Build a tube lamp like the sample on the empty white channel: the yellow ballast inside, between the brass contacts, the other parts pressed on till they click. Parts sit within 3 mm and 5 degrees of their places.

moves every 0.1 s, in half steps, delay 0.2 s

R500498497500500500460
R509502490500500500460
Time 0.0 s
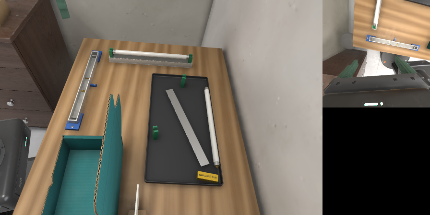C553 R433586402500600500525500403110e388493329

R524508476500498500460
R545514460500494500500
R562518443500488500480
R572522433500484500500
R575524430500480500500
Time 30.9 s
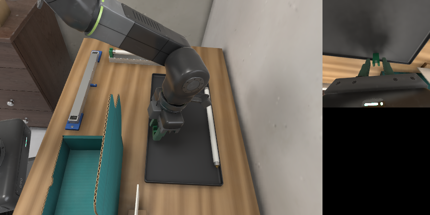C553 R502633325476597495522500402019e446516324

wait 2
R497480500501498499500
R496460502501494499500
R489450506499482499500
R479452511499470501500
R466462520500464500500
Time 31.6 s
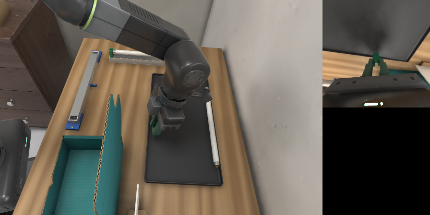C553 R501626325477597493529500404019e442512324

R455476529500464500500
R448484534500464500500
R446488535500464500500
R445490534500462500500
R444490535500462500500
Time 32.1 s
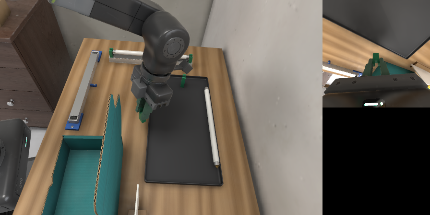C553 R489620333481597486559500419019e429505327

R441490535500464500500
R436490531500464500500
R427490523500464500500
R421492515501464501500
R422496502501464501500
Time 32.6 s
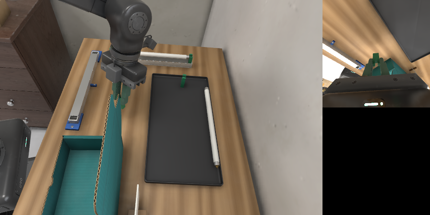C553 R473618342487597479583499445019e415499329

R426498492499464501500
R421502485500464500500
R420506481500464500500
R425510478500464500500
R437514480500466500500
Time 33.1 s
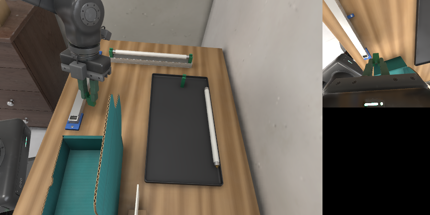C553 R451618340495597476597499477019e399494323

R454520485500476503500
R470526489500486503500
R487532494500492500500
R496530499
R500518500
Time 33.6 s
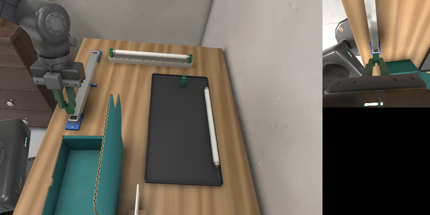C553 R440624336500597475600500497019e395493322

hold
R500500497
hold
hold
hold
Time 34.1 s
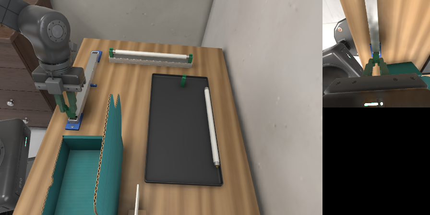C553 R440627336500597476600499497019e396493324

hold
R501500499
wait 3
R499502499500500497500
R499506499499500489500
R499508499499500483500
R497506500
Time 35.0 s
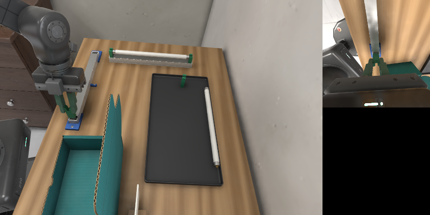C553 R440627336503597475600496497019e396493324

R499504501501500496500
R501504501
R500504500
R499502499
hold
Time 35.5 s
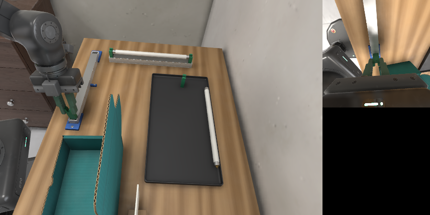C553 R440629336508597475600490497019e396493325

R499500499
R499502499500500503500
R500504497499500507500
R503506497501500511500
R503508500501500511500
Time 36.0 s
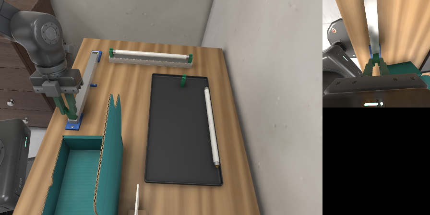C553 R440629336506597475600493497019e397494326

R503510500
R501512499
R500512497
R499512499501500501500
R500516500
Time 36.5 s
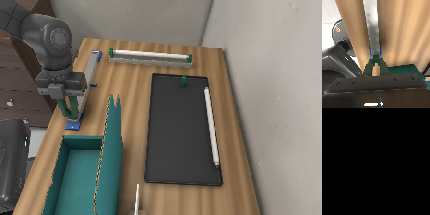C553 R441632336501597475600498497019e400495328

R501516499
R500516497
R500514497
R500512497499500501500
hold
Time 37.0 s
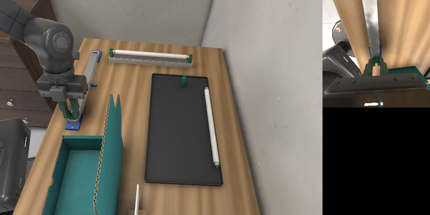C553 R441634336501597476600499497019e402496330

hold
R500506497500500500510
R499502499501500501519
R499500499
hold
hold
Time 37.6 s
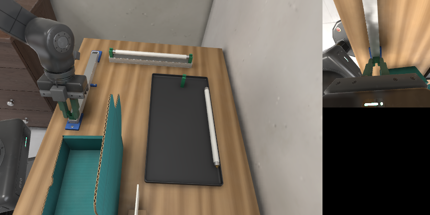C553 R441633336499597475600500497025e402496330

hold
hold
R504480501501496499500
R510462504501492499500
R529456513503480503500
R552464523504470504500
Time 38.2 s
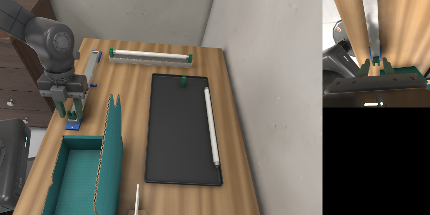C553 R441631336500597476600499499038e399494327

R571480532504464504500
R580494537504462504500
R583500540504462504500
R581500539504462504500
R577500537504462504500
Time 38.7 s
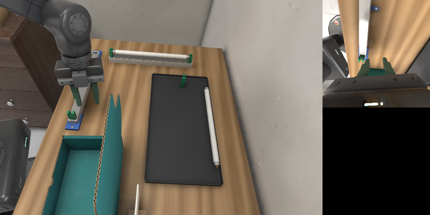C553 R458625344503598480596503529038e406497329

R574500535507462504500
R574500535507464504500
R573500536506464503500
R573500536506462503500
R571498535506462503500
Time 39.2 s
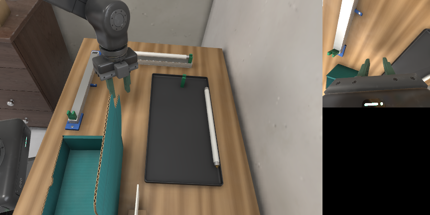C553 R479625355504599487579505561038e418502335

R572498533504462504500
R574500535506462505500
R575500536507462504500
R577498537506462503500
R580498540506462503500
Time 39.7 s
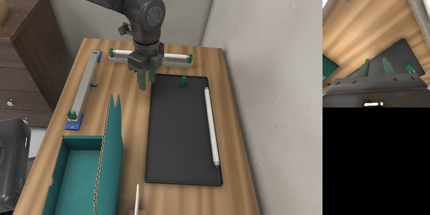C553 R499625365503600493553504585038e431511341

R583500540507464504500
R580502537504468504500
R570504533504472504500
R549504523504480501500
R527500511503488500500
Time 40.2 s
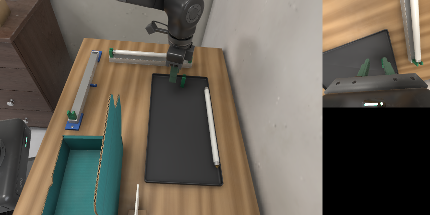C553 R521625376500600498522502598038e446525347

R509498505
R501498501
hold
hold
hold
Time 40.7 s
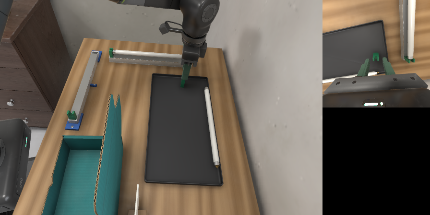C553 R527626379500600500514500599038e448528348

hold
hold
R497496497
hold
R499498499
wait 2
R499502499500506500500
R500506497500512500500
R500508497
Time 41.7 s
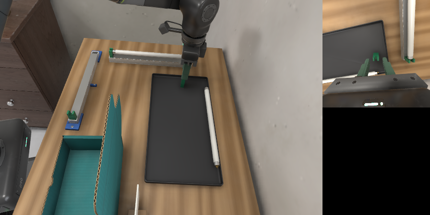C553 R527626379500600500516500599038e448528348

R497510497
R497510497
R499510499
R499510499
R499510499
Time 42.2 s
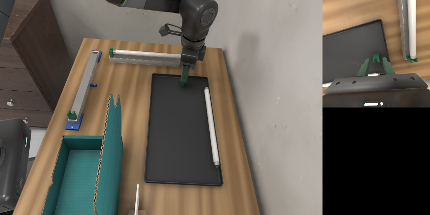C553 R527629379500600500519500598038e449529349

R499510499
R499510499
R499508499
R499508499
R499506499
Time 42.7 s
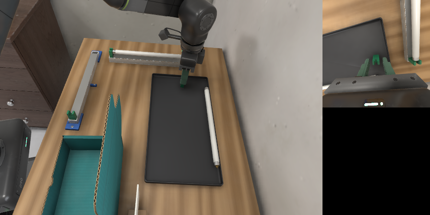C553 R527632379500600500519500598038e450530349

hold
R497500497
R497500497501502499471
R499498499
R500496500500500500500
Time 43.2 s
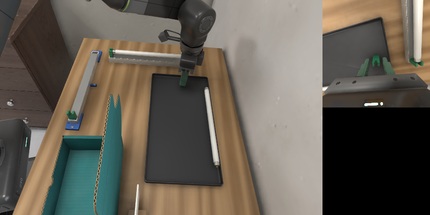C553 R526633379500600500520500598038e450530349

hold
hold
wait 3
R499478499500502500500
R497456497500508500500
R489436501500518500500
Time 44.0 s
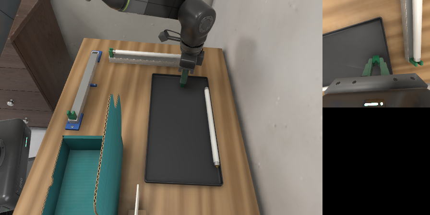C553 R527633379500600500520500598019e450530349

R476430508500528500500
R454444518500536500500
R435468524500538500500
R421486531500538500500
R417494532500538500500
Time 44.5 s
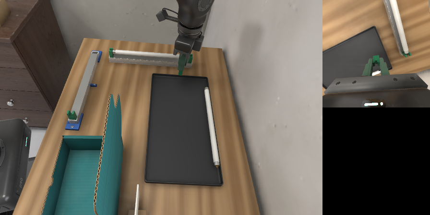C553 R519618382500600500542500591019e440520347

R417498532500536500500
R417498532501536501500
R418498531501538501500
R419498529499538501500
R419500532499538501500
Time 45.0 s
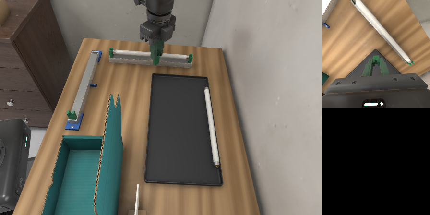C553 R497617391500600500571499570019e426512349

R419498532500538500500
R418498531501538501500
R418498531501536501500
R417498532500536500500
R412498534500538500500
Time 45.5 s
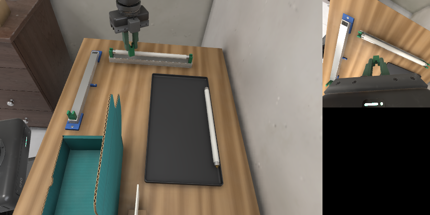C553 R475617400500600500592500540019e414507350

R407498534501538501500
R407500534501536501500
R421506531500534500500
R437516524500528500500
R457528515501516501500
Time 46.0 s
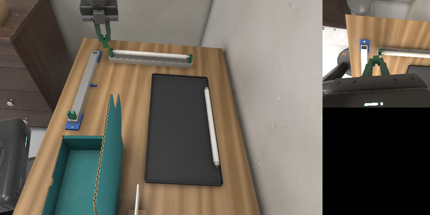C553 R451618409500600500600500507019e403504352

R476534508
R490532502
R496526499
R499514499
hold
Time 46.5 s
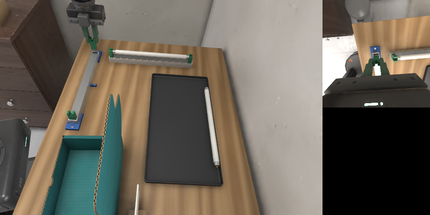C553 R443625412500600500600500497019e401506356

hold
hold
R499500499500500497500
R497502497499500489500
R496506499499500486500
R496506499499500489500
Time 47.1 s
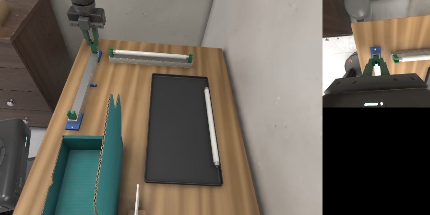C553 R443627413502600500600498497019e401506357

R498504496
R500502494500500497500
R500502497
R499502499
hold
